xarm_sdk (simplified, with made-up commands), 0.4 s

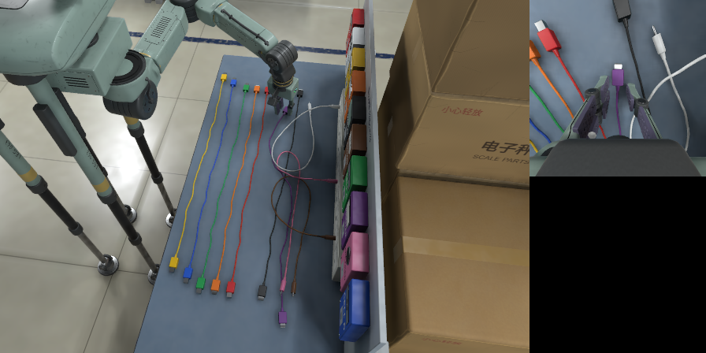R 633 207 33, 6 16 -99, 94 -35 0, 28. Base. Camera 693 -717 975, -8 56 -82, 99 14 0
arm.set_servo_cartesian([632.8, 207.1, 32.8, -179.9, -9.9, 69.6])
arm.set_gripper_position(197)
base.move(0.0, 0.0, 0.0)

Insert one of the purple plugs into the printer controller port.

arm.set_servo_cartesian([632.7, 207.4, 20.8, -179.9, -9.8, 69.0])
base.move(0.2, 0.0, 0.0)
